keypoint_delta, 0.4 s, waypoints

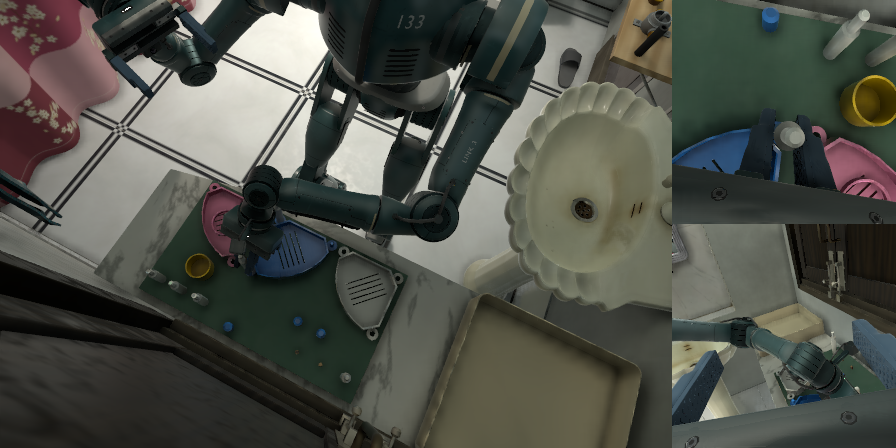R -221 490 433, 71 7 -70, -70 0 -71, 110. L -162 815 211, -27 85 -45, -86 0 52, 16. Base. Camera 899, 3 94 35, 100 -3 0

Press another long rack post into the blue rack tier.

R500500500 L500507500514501491487501507 B500500500
